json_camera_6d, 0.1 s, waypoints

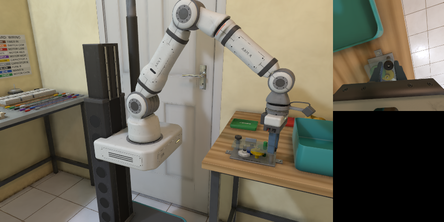R 354 121 779, 2 95 30, -61 25 -76, 29. Base. Camera 1236, -2 -96 -29
{"arm": {"position": [0.354, 0.121, 0.779], "rotation": [0.794, 0.169, -0.584, -0.608, 0.247, -0.755], "gripper": 0.029}, "base": [0.000, 0.000, 0.000]}

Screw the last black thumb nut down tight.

{"arm": {"position": [0.355, 0.121, 0.779], "rotation": [0.854, 0.142, -0.500, -0.519, 0.262, -0.813], "gripper": 0.029}, "base": [0.000, 0.000, 0.000]}
